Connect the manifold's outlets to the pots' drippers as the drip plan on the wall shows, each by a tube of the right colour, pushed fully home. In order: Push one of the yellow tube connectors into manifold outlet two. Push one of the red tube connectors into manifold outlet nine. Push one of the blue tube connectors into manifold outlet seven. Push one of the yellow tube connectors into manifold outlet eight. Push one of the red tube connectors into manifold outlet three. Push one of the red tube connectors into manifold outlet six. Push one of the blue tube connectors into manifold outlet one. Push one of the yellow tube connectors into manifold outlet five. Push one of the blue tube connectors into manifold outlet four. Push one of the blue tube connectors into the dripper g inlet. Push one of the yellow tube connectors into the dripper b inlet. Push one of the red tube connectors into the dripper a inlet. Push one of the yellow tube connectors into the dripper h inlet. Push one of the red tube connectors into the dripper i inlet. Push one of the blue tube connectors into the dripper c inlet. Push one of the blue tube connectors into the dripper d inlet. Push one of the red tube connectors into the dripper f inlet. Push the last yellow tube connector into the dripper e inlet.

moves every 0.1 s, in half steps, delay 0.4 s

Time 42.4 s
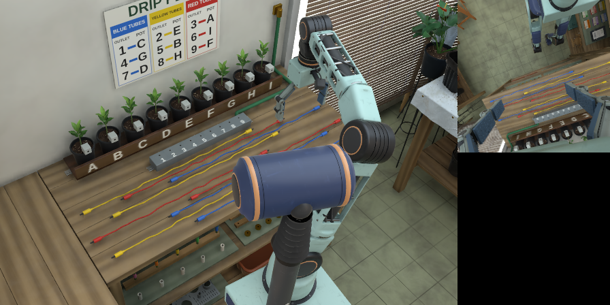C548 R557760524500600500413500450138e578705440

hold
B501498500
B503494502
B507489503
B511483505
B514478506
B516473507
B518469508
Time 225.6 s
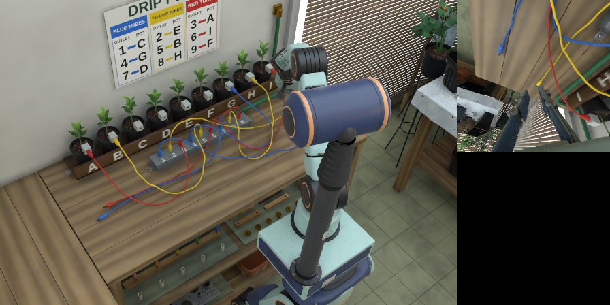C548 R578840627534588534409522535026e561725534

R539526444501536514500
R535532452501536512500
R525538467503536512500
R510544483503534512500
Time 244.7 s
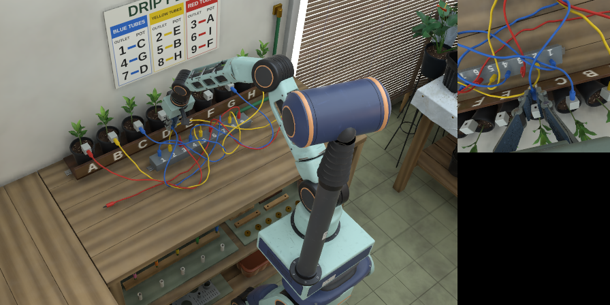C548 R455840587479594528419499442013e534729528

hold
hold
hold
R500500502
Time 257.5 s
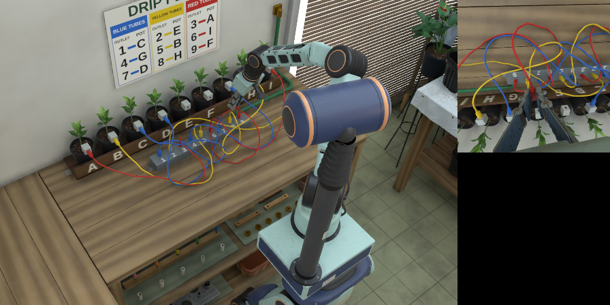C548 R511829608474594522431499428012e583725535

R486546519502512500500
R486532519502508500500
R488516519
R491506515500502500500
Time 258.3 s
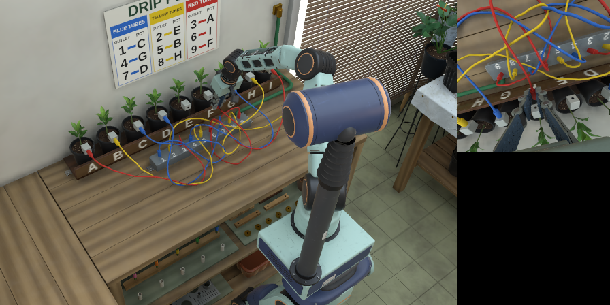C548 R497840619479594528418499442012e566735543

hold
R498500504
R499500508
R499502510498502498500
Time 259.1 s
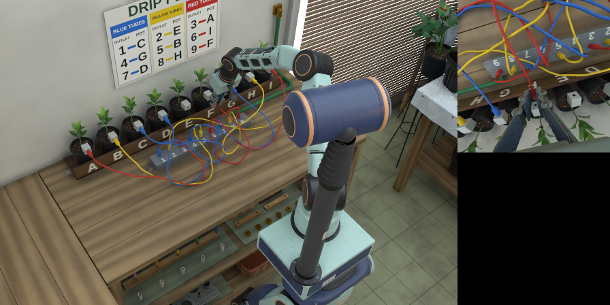C548 R496841621480594527418499442012e565736544

R486500517
R484500520
R486500519
R486500517e499516508
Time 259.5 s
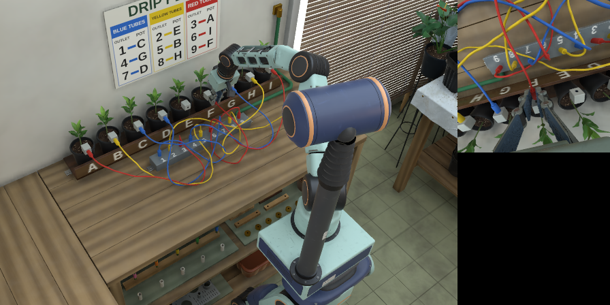C548 R494840625481595526418500443012e562740547

R487500515e503510506
R493498509
R494498505
R498500500
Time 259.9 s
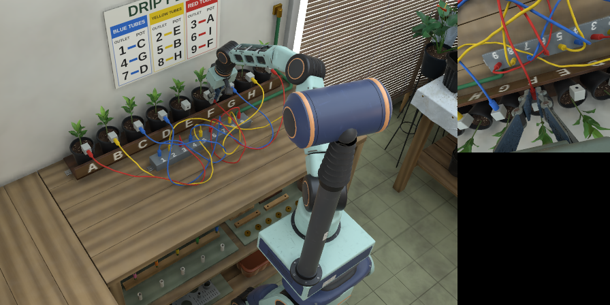C548 R493840627482595525418500443012e561743548

R502500496
R502500496
hold
hold
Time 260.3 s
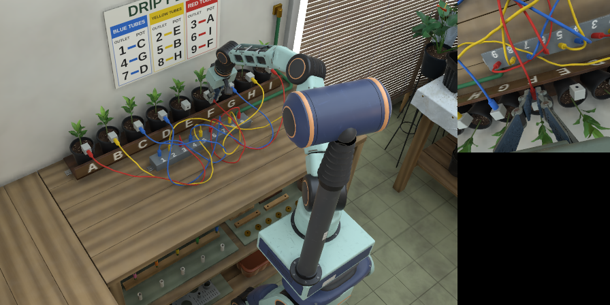C548 R493841627482595526418500443012e561743549

R502500496498500500513
hold
hold
hold
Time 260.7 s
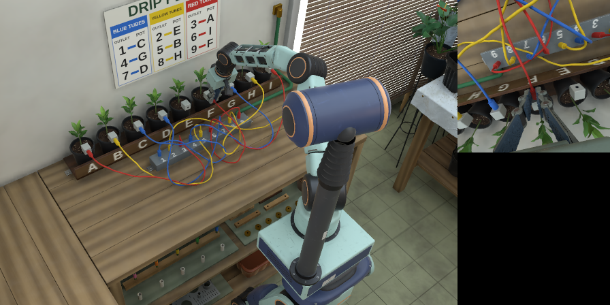C548 R493841627481595527418500443012e562742548

R502494500
R502486498
R505468493500504500500
R509446489500510500500
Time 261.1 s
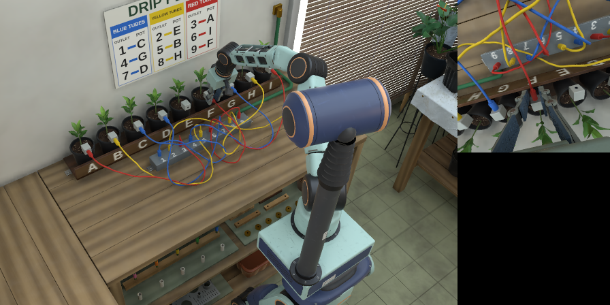C548 R493841626481595526418499443026e562742548

R521436490500516500500
R540442496500526500500
R565460510500532500500
R585484524500534500500
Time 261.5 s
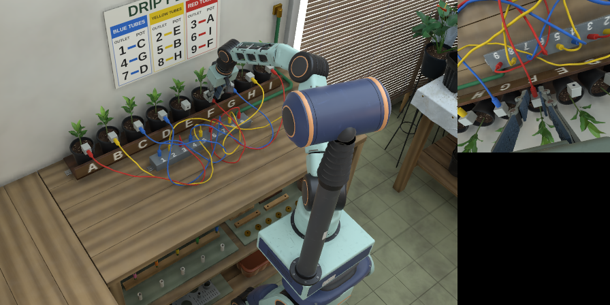C548 R494834625482595527416499446026e563738545

R598502535500536500500
R602510536500536500500e530498501
R604510536500534500500
R604510536500534500500
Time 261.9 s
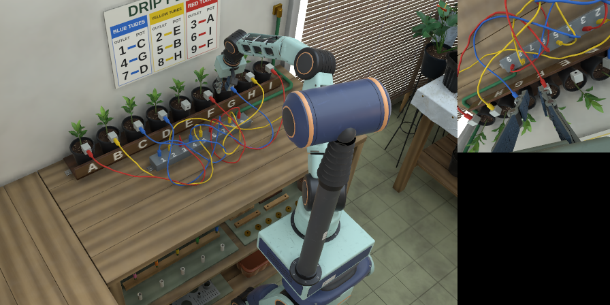C548 R504825625487594530407499462026e565731540

R604510538500536500500
R602510536500534500500
R606510536500534498500
R606508538502536498500
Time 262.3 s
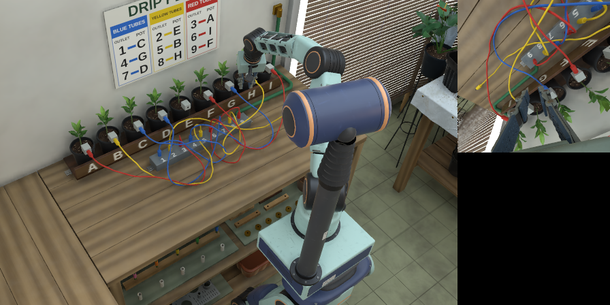C548 R527827633495594532401499488026e571730540

R602510536502536500500
R604510536500536500500e524528518
R604510536500534498500e524534522
R604510536502534498500
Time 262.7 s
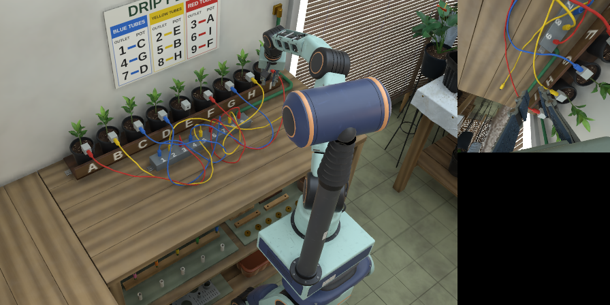C548 R549829641504595532401499514026e576731541

R593518531502536500500
R571534523502534500500
R543558512502536498500
R508580497502534498500
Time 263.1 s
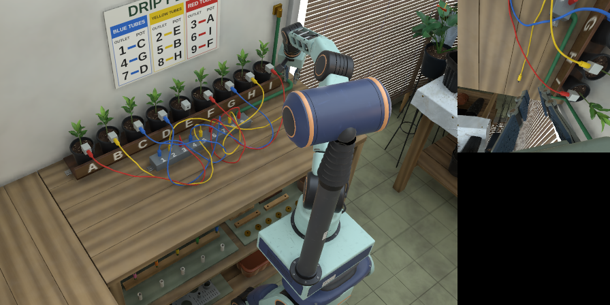C548 R575831650513594530410499543026e581739546

R489588491502534500500
R489584491502534500500
R493572495500528500500
R496554498500520500500
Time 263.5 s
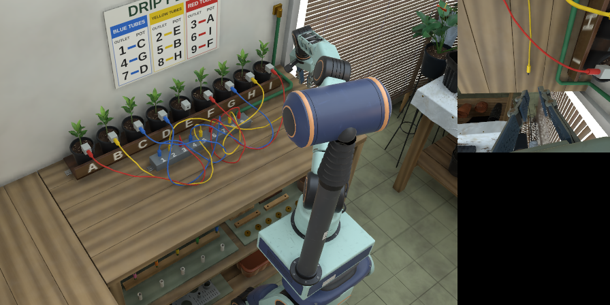C548 R585841653520594526422499563026e581746551

R498534498502512500500
R500518500
R500508500
hold
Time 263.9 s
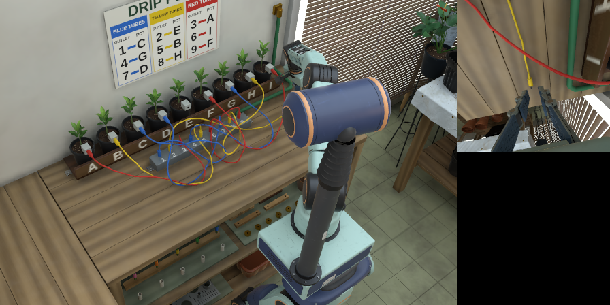C548 R583859651526594521440499580026e574758556

hold
hold
R500506496498504498500
R499514494498506498500
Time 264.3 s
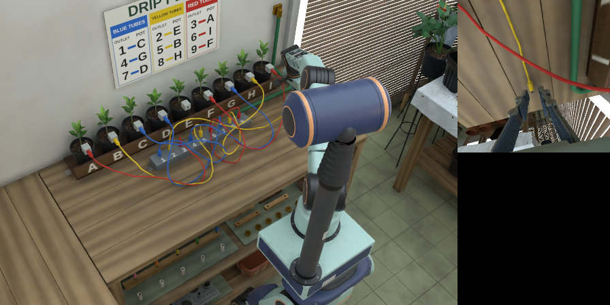C548 R583861651526594521441498581026e574759557

R499526492498508500500
R499530494498508500500
R500530496e503524508
R498524500
R502512500
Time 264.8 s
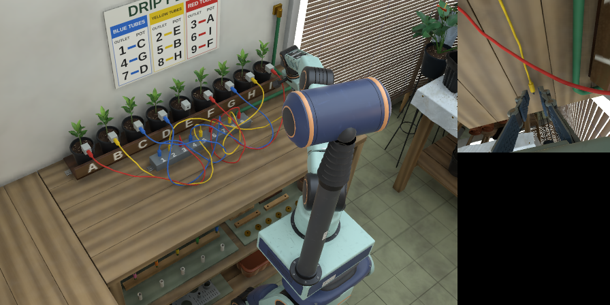C548 R583863650528594519443500582026e573761557

R500506500
hold
R500506500500500500490
R500506500500500500490
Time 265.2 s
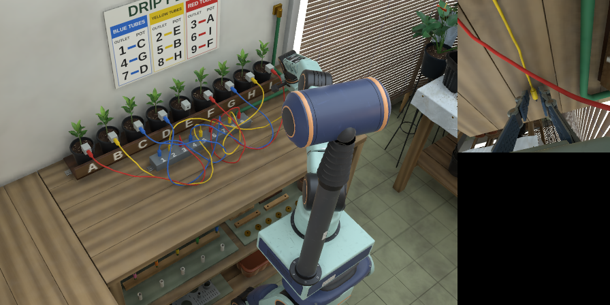C548 R583868650528594518446500584025e573765558

R500506500500500500490
R500506500498500500490
R500504500498500500492
R500504500500500500493
R500504498500500500493
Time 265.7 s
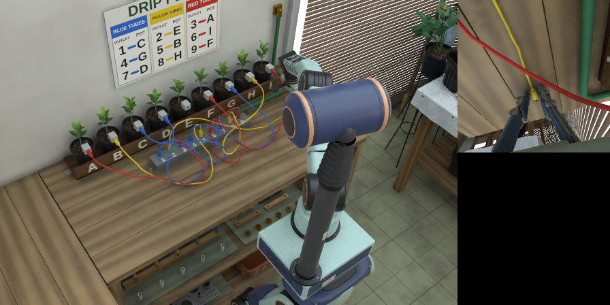C548 R583869650528594518446500584016e573765558

R500504498500498500493
hold
hold
R500496500
